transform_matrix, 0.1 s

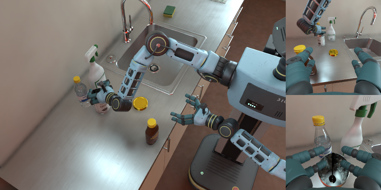R 307 -744 150, -23 -91 -33, -97 24 1, 33, tips 19 -25 110, 19 24 110, -19 24 110, -19 -24 110. L 231 -314 188, -13 -97 -19, -99 13 0, 101, tips 19 59 131, 19 -58 131, -19 -58 131, -19 58 131. Camera 824 -126 1138, -49 -32 -81, -49 87 -4
right matrix: -0.075 -0.970 -0.231 0.307 -0.323 0.242 -0.915 -0.744 0.943 0.006 -0.332 0.150; gripper: 0.033; thumb: 0.019 -0.025 0.110; index: 0.019 0.024 0.110; middle: -0.019 0.024 0.110; ring: -0.019 -0.024 0.110
left matrix: -0.027 -0.991 -0.128 0.231 -0.192 0.131 -0.973 -0.314 0.981 -0.002 -0.193 0.188; gripper: 0.101; thumb: 0.019 0.059 0.131; index: 0.019 -0.058 0.131; middle: -0.019 -0.058 0.131; ring: -0.019 0.058 0.131

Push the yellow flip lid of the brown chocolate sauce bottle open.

right matrix: -0.075 -0.970 -0.231 0.310 -0.323 0.243 -0.915 -0.732 0.943 0.006 -0.331 0.173; gripper: 0.052; thumb: 0.019 -0.038 0.120; index: 0.019 0.038 0.120; middle: -0.019 0.038 0.120; ring: -0.019 -0.038 0.120
left matrix: -0.027 -0.991 -0.128 0.231 -0.191 0.130 -0.973 -0.314 0.981 -0.002 -0.193 0.188; thumb: 0.019 0.058 0.131; middle: -0.019 -0.059 0.131; ring: -0.019 0.059 0.131
